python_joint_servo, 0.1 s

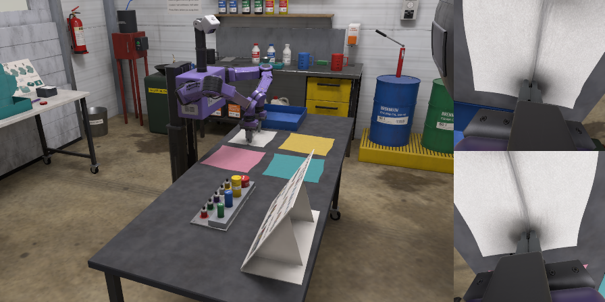R joints 118 34 51 123 -62 -70 6, 389 -112 14, 0 0 -100, 100 4 0, 5. L joints 95 35 74 120 -66 -91 24, 382 67 14, 0 0 -100, -100 -4 0, 4. Torso joints 672. Base. Camera 1065 -1980 817, -37 84 -40, 92 39 -2
right.servo_j([2.052, 0.598, 0.888, 2.146, -1.090, -1.220, 0.102])
right.gripper.move(0.005)
left.servo_j([1.660, 0.610, 1.288, 2.097, -1.159, -1.587, 0.424])
left.gripper.move(0.004)
torso.move(0.672)
base.move(0.000, 0.000, 0.000)

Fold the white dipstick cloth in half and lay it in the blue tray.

right.servo_j([2.087, 0.612, 0.897, 2.162, -1.049, -1.242, 0.097])
right.gripper.move(0.007)
left.servo_j([1.695, 0.611, 1.296, 2.102, -1.106, -1.608, 0.427])
left.gripper.move(0.007)
base.move(0.000, 0.000, -0.001)
